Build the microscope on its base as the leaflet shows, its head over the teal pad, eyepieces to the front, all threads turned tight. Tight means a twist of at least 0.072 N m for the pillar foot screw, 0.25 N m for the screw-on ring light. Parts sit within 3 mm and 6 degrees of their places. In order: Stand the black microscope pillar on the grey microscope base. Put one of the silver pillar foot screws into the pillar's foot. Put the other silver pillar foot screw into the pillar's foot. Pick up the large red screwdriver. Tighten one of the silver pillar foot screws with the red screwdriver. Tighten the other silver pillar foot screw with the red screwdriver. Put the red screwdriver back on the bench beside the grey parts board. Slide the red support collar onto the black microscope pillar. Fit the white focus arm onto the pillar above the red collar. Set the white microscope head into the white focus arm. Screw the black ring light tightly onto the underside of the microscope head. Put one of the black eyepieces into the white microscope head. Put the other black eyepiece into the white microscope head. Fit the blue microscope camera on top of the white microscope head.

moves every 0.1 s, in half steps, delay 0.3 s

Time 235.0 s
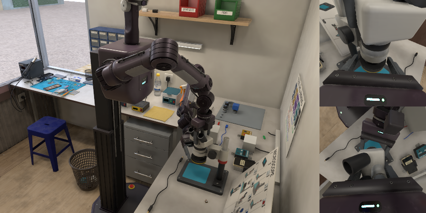C527 R556670495502600500579499561062e505555458 L556694494527541413404501471087e558627617

R495500502500508500500 L499498502498500499490
R496500500500544500500 L497498501501500498490
R496500498503584499500 L497500501501500498490
R496500498503604499500
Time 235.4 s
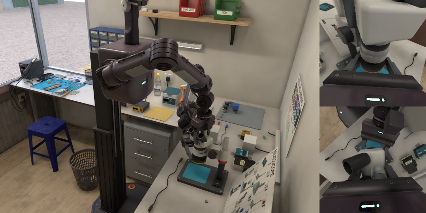C527 R556670495502600499580499560062e505555458 L555694494527540412404501471075e558627617

R496500498503606499500
R496500500503606499500
R496500500503606499500
R496500500503606499500e504526488 L497500501
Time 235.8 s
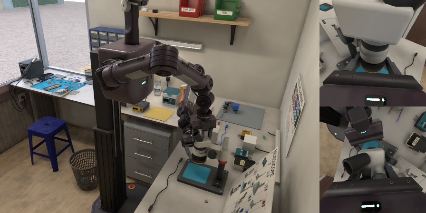C527 R556670495502600499600498504062e505559455 L555694494527540412404501471075e558627617

R496500500502606501500
R496500500503606499500
R496500500503606499500
R496500500502606501500
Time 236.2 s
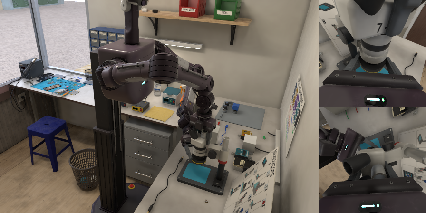C527 R555670495502600499573498431062e505565451 L555694494527540413404501471075e558627617

R496498500502606501500e504524496
R496498500502606501500
R497500501502606501500e503510499
R497498501502604501500e503500504
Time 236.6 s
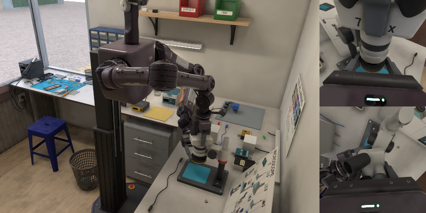C527 R555670495502600499501499400062e505571448 L555694494527540413404501471075e558627617

R497498501502604501500e504506502
R497498501502604501500e504500504
R497498501502604501500
R497500501502604501500e504496506
